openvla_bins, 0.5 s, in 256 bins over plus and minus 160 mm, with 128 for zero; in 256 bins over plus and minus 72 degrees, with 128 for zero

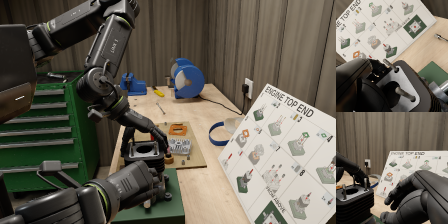R -64 130 476, -2 31 95, 85 -49 18, 11, tips 13 27 105, 18 51 105, 3 51 105, -10 52 102, -23 53 92. L -64 102 617, 4 94 35, -100 6 -7, 81, tips 13 9 103, 18 -96 99, 4 -96 102, -10 -96 99, -24 -90 84. Base. Camera 462, -4 -94 -35

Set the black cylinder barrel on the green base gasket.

128 128 128 128 128 128 34 128 128 128 128 128 128 128 128 128 128 128 128 128 128 128 128 124 126 128 128 128 245 128 128 128 128 128 128 128 128 128 128 128 128 128 128 128 128 128 128
